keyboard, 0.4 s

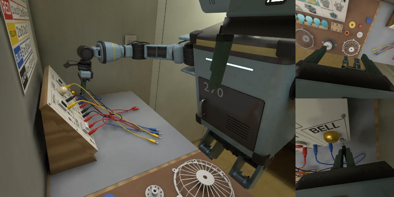R -336 341 810, -12 99 -7, -49 0 87, 10. L 147 71 195, 0 100 0, -48 0 88, 110. Base. Camera 441, 3 41 91, 100 -7 0

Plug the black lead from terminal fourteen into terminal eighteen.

R> a2 f2 s2 l1 x10
